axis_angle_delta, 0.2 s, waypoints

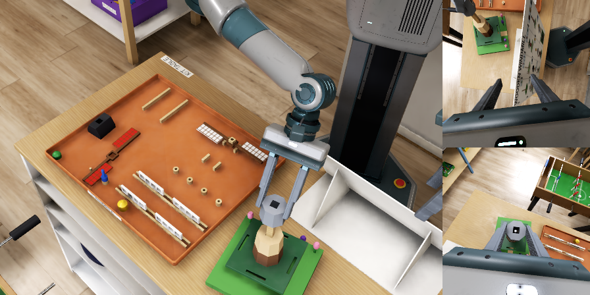R 770 -123 1086, 52 -7 -85, -11 -99 1, 51. L 660 169 1131, -2 -22 -98, -99 12 0, 80. Base. Camera 1408 9 2042, -60 -24 -77, -38 93 1

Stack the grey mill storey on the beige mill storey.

right position: 0.0 0.0 -2.6; gripper: 4.1
left position: 0.0 0.0 0.0
